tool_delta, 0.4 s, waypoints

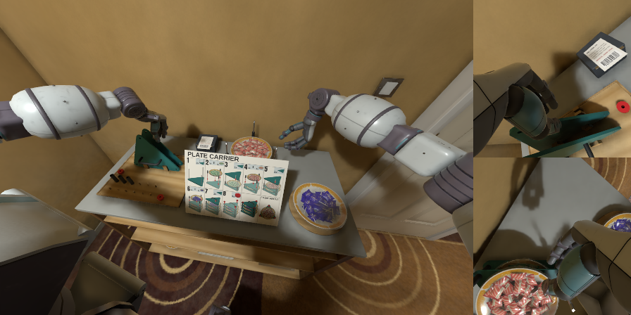R 247 514 620, -78 62 9, 61 78 -14, 32, tips 22 31 153, 30 84 155, 6 84 155. L -392 503 638, -18 98 -7, -15 -9 -98, 19, tips 21 -38 153, 30 -78 154, 6 -78 154. Base. Head 22 46. Camera 708, 0 72 70, 100 0 0

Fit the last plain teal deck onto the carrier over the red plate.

R500500500500500500499t500500500i500500500m500500500 L499500540500500500499t500500500i500500500m500500500 B500500500
